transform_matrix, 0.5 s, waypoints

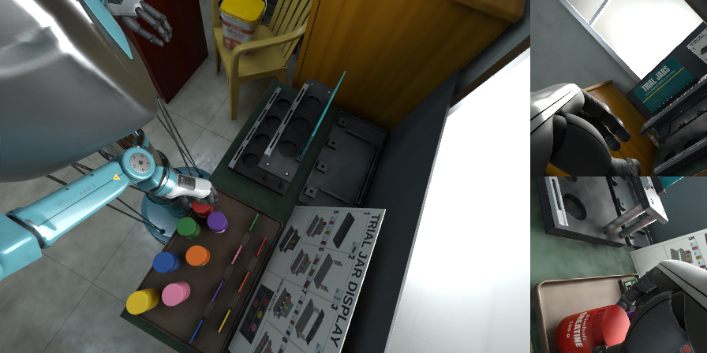R 83 -275 932, -13 -22 -97, 86 -52 0, 28, tips 15 17 124, 16 76 125, 6 44 69. L 246 141 1080, 42 -52 -75, -48 57 -67, 22, tips 15 -28 125, 21 -65 125, 4 -65 126. Base. Camera 85 -481 1578, 27 24 -93, 79 -61 7
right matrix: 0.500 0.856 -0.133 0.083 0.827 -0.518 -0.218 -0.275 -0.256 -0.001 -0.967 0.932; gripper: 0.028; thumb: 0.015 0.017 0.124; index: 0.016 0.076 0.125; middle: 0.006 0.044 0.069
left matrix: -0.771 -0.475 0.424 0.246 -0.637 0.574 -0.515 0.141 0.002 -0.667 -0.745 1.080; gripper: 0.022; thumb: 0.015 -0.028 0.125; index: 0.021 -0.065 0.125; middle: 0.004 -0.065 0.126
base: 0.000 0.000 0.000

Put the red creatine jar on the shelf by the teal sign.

right matrix: 0.501 0.855 -0.133 0.101 0.827 -0.518 -0.218 -0.271 -0.255 -0.001 -0.967 0.959; gripper: 0.013; thumb: 0.016 0.029 0.122; index: 0.017 0.063 0.123; middle: 0.006 0.044 0.064
left matrix: -0.766 -0.478 0.430 0.246 -0.643 0.569 -0.512 0.141 0.000 -0.669 -0.743 1.079; gripper: 0.021; thumb: 0.015 -0.029 0.125; index: 0.021 -0.064 0.125
